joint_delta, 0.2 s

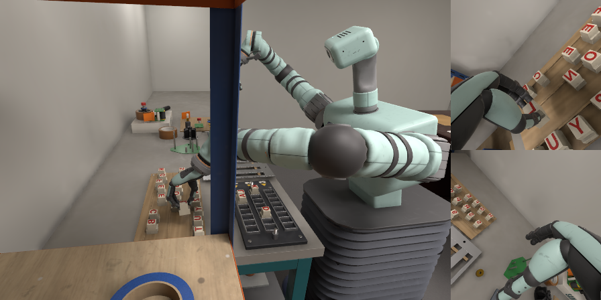R joints 140 105 -85 113 133 -105 72, 468 -339 323, 0 0 -100, 100 0 0, 81, tips 13 -10 103, 18 89 104, 3 90 105. L joints 113 50 -94 90 88 -72 94, 656 93 78, 0 0 -100, -100 0 0, 16, tips 14 -26 103, 17 -54 104, 3 -54 105. Torso joints 137. Base. Camera 637 689 470, -14 -92 -37, -99 15 2

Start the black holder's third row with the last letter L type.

R500500500500500500500500 L534511489623503440630485t502472487i500519492m500512495 B500500500
